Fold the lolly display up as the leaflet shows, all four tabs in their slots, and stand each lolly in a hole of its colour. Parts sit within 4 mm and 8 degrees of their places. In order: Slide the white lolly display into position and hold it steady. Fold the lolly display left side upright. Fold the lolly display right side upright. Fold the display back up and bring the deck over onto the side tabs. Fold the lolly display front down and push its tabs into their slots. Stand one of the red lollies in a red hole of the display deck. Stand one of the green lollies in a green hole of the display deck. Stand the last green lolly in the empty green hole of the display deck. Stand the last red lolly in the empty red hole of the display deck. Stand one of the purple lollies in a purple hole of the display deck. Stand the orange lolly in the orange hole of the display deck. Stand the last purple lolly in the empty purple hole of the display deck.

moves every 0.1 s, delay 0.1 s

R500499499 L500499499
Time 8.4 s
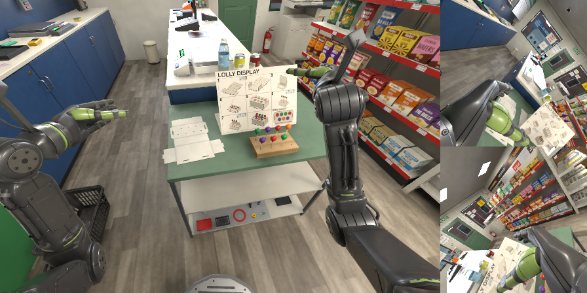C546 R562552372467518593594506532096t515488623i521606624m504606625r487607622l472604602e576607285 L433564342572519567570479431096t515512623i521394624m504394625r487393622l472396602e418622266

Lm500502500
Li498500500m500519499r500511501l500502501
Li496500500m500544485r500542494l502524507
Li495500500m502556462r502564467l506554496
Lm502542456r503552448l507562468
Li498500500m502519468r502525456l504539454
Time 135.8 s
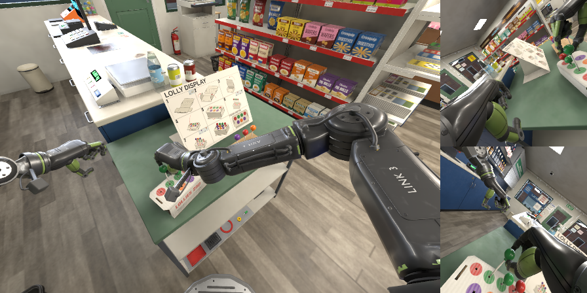C546 R455614335463589527428454552010t515530624i516563625m507545562r490543556l478542551e563556309 L399615339518593533456538419028t516483607i516423608m506456574r490459566l478461559e371582230

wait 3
R500499498
R500500498
R501501498
R501501498
R501501499
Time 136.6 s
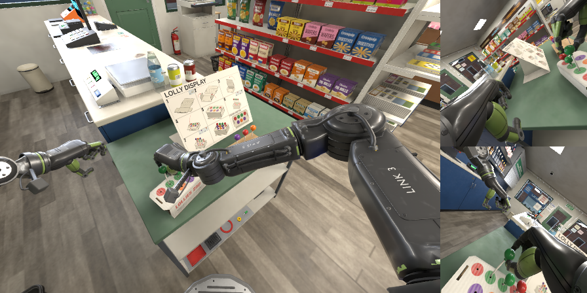C546 R455615334463589527428455552010t515530624i516563625m507545562r490543556l478542551e562557309 L399615339518593533456538419028t516483607i516423608m506456574r490459566l478461559e371582230

R501501499
R501502499
R501504499
R501498499
hold
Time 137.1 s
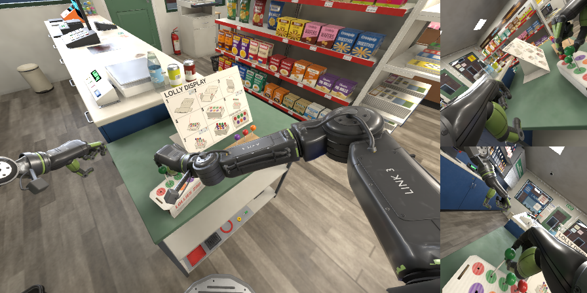C546 R455616334463589527428454552009t515531623i516565625m507545562r490543556l478542551e562558310 L399615339518593533456538419028t516483607i516423608m506456574r490459566l478461559e371582230

hold
hold
hold
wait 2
R502497500
hold
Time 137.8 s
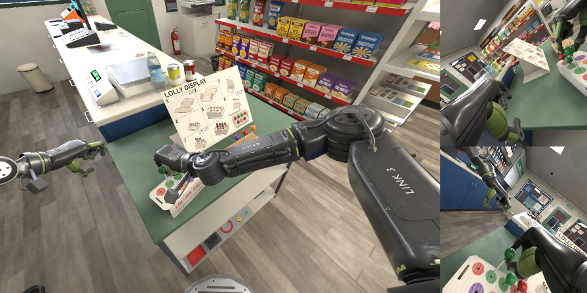C546 R455615334463589527428455552009t515531623i516564625m507545562r490543556l478542551e562557309 L399615339518593533456538419028t516483607i516423608m506456574r490459566l478461559e371582230

R502498500
R502500499
R501501499
R501502499
R501502499
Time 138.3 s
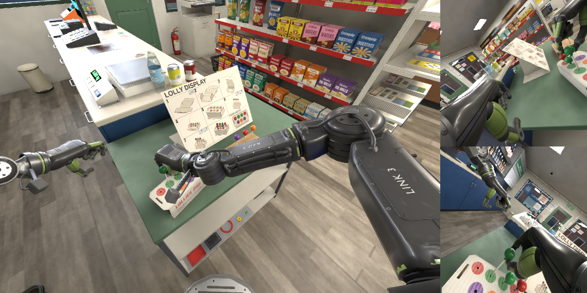C546 R455616334463589527428455552009t515531623i516564625m507545562r490543556l478542551e563557309 L399615339518593533456538419028t516483607i516423608m506456574r490459566l478461559e371582230

R501502499
R501503499
R501503499
hold
hold
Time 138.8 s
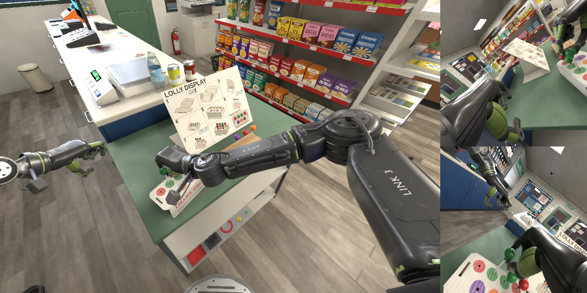C546 R455618334463589527428455552009t515531623i516564625m507545562r490543556l478542551e563559309 L399615339518593533456538419028t516483607i516423608m506456574r490459566l478461559e371582230

hold
R503505499500500502500
R504512500500500503500
R505517500500501504500
R504518499500501504500
R503516499e502519496
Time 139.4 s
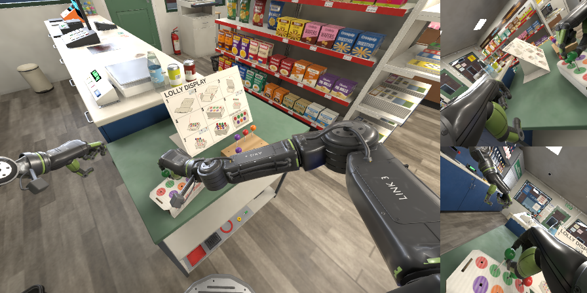C546 R456622335460588527430452553009t515531623i516564625m507545562r490543556l478542551e565567308 L399615339518593533456538419028t516483607i516423608m506456574r490459566l478461559e371582230

R501513499500500501500e498510498
R500509499e497507499
R501507499
hold
hold
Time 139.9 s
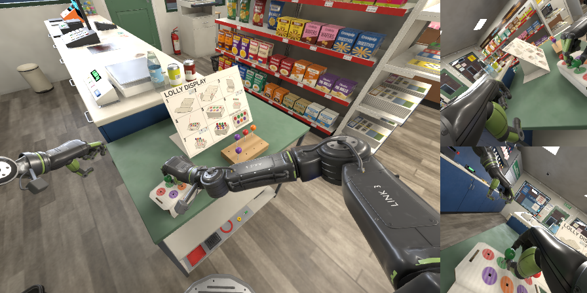C546 R456629334458587526431451553009t515531623i516564625m507545562r490543556l478542551e566574307 L399615339518593533456538419028t516483607i516423608m506456574r490459566l478461559e371582230

Rt501509498
hold
Rt501506499i501492498
Rt500502499i500497499
Rt500499500i500501500
Rt500497500i500503500
Rt500496500i500505500
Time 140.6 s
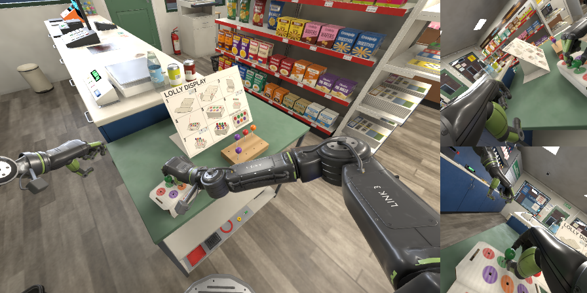C546 R457630335458587527431451553011t515530624i515565625m507545562r490543556l478542551e566574307 L399615339518593533456538419028t516483607i516423608m506456574r490459566l478461559e371582230

Rt500496500
Rt500496500m500499504r500498502l500499501
Rm500499506r500498506l501498505
R501498499t500497500i500501500r500500505l500498504
R503491498m499500506r500499504l501498504
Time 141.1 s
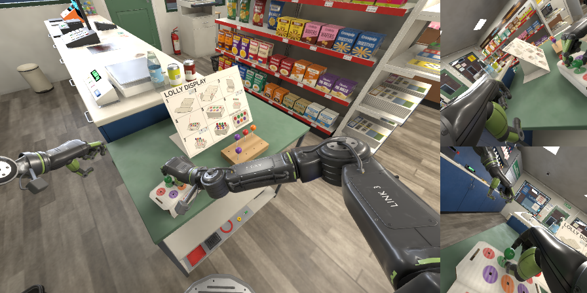C546 R457630334458587526431451553018t515525624i515570625m507544566r490541558l478541552e566574307 L399615339518593533456538419028t516483607i516423608m506456574r490459566l478461559e371582230

R506483496m499500506r500500502l501498503
R508478494r500500502l501499503
R511476496r500500502
R523478511499502499500t500500501r500500502
R536482526499504498500m500500501r500500502l500500501e523472498
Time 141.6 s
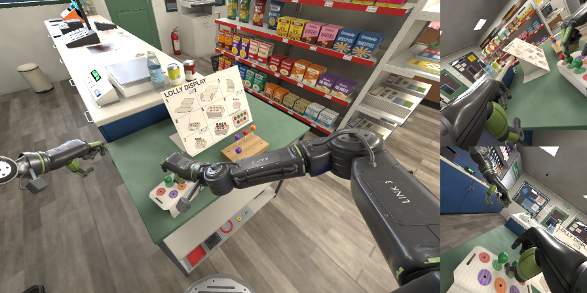C546 R460621333458587527431451553020t515523624i515571625m506544573r490541563l479539558e570568307 L399615339518593533456538419028t516483607i516423608m506456574r490459566l478461559e371582230

R545489535499505498500r500500502l500500501e527474495
R548495538499506498500
R548497539499506498500
R548497539498506497500
R548496538498506497500
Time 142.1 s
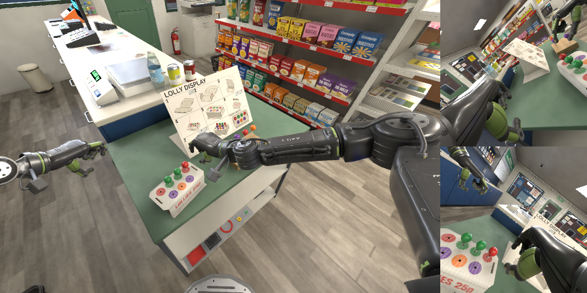C546 R483616351464589529435454561020t515523625i515571625m506544574r490541566l479539559e585557304 L399615339518593533456538419028t516483607i516423608m506456574r490459566l478461559e370582230

R548497539499507497500
R549497539499507497500
R549497538499506498500
R548497539499506498500
R548498539499506497500
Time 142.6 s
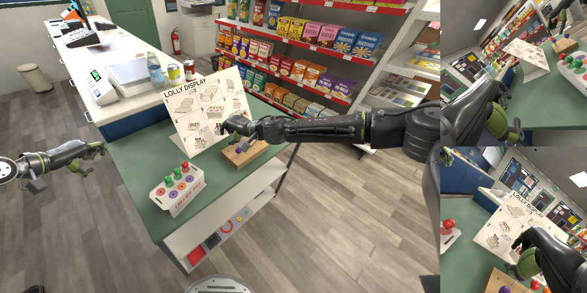C546 R510615373472591530441459569020t515523625i515571625m506544574r490541566l479539559e592548300 L399615339518593533456538419028t516483607i516423608m506456574r490459566l478461559e370583230

R546501537499506497500
R541505532499506498500
R525504519
hold
R501499499
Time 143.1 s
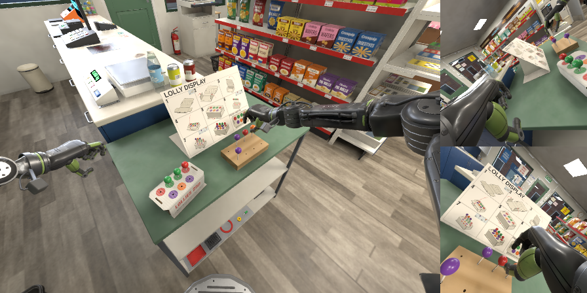C546 R532616391478593530446463576020t515523625i515571625m506544574r490541566l479539559e589545301 L399615339518593533456538419028t516483607i516423608m506456574r490459566l478461559e370583230

hold
hold
hold
R499509502t500497500i499502500
R497518506
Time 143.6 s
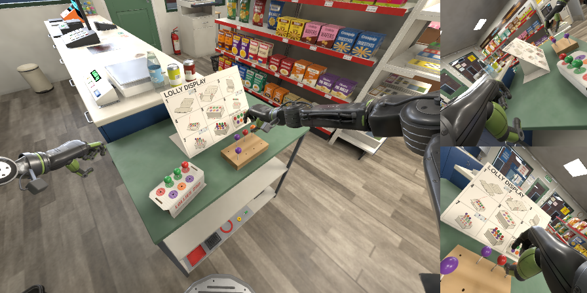C546 R531616391478593530446462576020t515523625i515571625m506544574r490541566l479539559e589545301 L399615339518593533456538419028t516483607i516423608m506456574r490459566l478461559e370583230

R496521507i500502500
R497518506
R498513503
R499508501
R499504500
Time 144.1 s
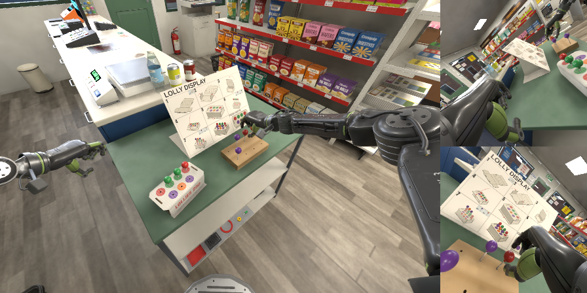C546 R530627394478593530446463576024t514520625i515574625m506544574r490541566l479539559e585554303 L399615339518593533456538419028t516483607i516423608m506456574r490459566l478461559e370583230

R500502500
hold
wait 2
Rt501513500i500489500
hold
Rt500506500i500489500
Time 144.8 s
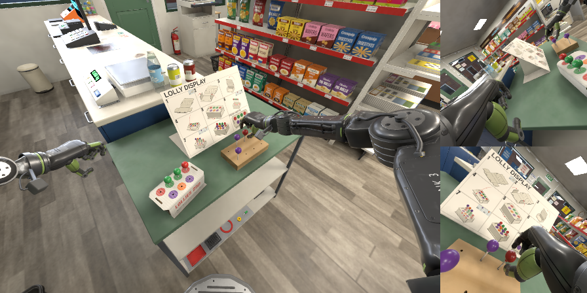C546 R529628394478593530446463576021t515522625i515572625m506544574r490541566l479539559e584556304 L399615339518593533456538419028t516483607i516423608m506456574r490459566l478461559e370583230

Rt500500499
Rt500504498i500497499
Rt501511497i501494498m500500498r500500498l500501499
Rt501515497i501491497m500500497r500500497l501500497
Rt501513497l501501497
